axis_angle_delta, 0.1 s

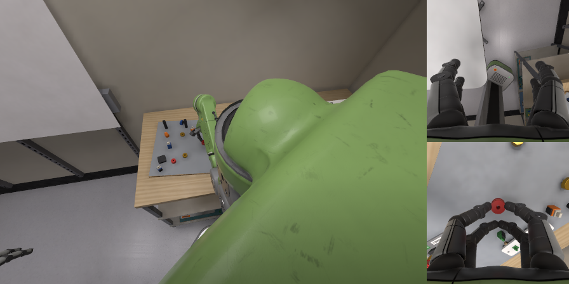R 384 -453 86, 1 0 -100, 98 -20 1, 20, tips 19 -17 147, 18 19 147, -18 6 143, -18 -6 143. L 515 322 201, 0 0 -100, 52 -85 0, 126, tips 18 74 147, 18 -74 147, -18 -74 147, -18 74 147. Base. Head -56 55. Camera 74 -60 782, 32 -48 -82, -83 -56 0

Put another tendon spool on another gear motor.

right position: -5.9 -4.1 2.0; rotation: 0.18 0.81 -0.55 0.9; gripper: 0.5; thumb: 0.0 1.7 -0.7; index: 0.0 -2.5 -1.1; middle: 0.0 -1.0 -0.5; ring: 0.0 1.0 -0.5
left position: 0.0 0.0 0.0; rotation: 0.96 -0.29 -0.06 0.1
base: 0.0 0.0 0.0
